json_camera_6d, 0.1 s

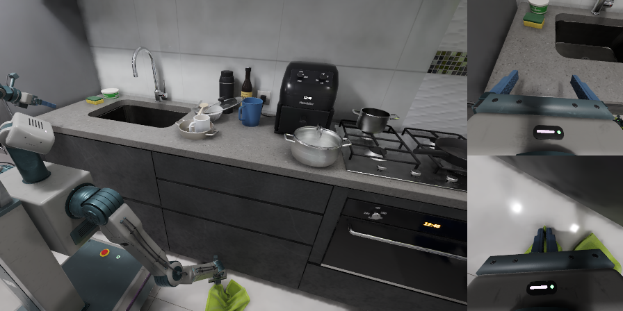R -107 786 1379, -8 72 68, 97 -11 24, 5. L -973 -262 1131, 20 9 98, 96 17 -22, 110. Camera 1411, 3 -85 -52
{"right": {"position": [-0.107, 0.786, 1.379], "rotation": [-0.247, -0.680, 0.690, 0.965, -0.112, 0.236], "gripper": 0.005}, "left": {"position": [-0.973, -0.262, 1.131], "rotation": [0.189, -0.981, 0.048, 0.961, 0.174, -0.216], "gripper": 0.110}}

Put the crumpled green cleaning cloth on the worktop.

{"right": {"position": [-0.107, 0.769, 1.363], "rotation": [-0.231, -0.672, 0.703, 0.970, -0.102, 0.222], "gripper": 0.004}, "left": {"position": [-0.972, -0.262, 1.131], "rotation": [0.190, -0.981, 0.047, 0.961, 0.175, -0.215], "gripper": 0.110}}
